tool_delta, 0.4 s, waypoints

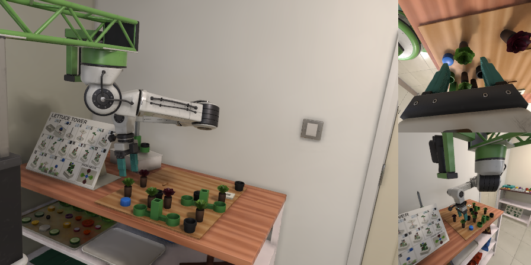R -244 449 1199, 15 99 -7, 42 0 91, 66. Base. Camera 570, 2 21 98, 100 -10 0

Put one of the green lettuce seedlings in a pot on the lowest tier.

R506500541500500501495 B500500500
